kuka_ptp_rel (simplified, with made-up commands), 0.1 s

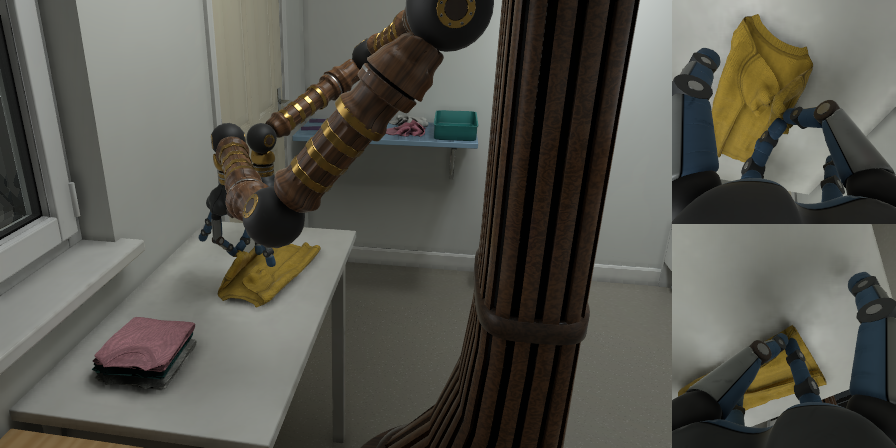R joints 63 70 -121 101 62 -65 -136, 570 -337 844, 0 0 -100, -99 -10 0, 0, tips 0 -4 181, 116 0 177, 4 10 184, -115 0 177. L joints 10 37 -70 88 35 -101 -54, 578 -107 895, 0 0 -100, 44 90 0, 0, tips 0 12 174, 116 0 177, 1 -7 172, -127 0 173. Torso joints 509. Base. Camera 85 1178 1521, 17 -91 -38, -98 -18 -1

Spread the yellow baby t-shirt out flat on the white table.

R: PTP_REL {A1 0.22, A2 -0.03, A3 -0.18, A4 0.53, A5 -0.48, A6 -0.26, A7 0.98}
L: PTP_REL {A1 0.10, A2 -0.41, A3 0.04, A4 0.23, A5 -0.37, A6 -0.11, A7 0.89}
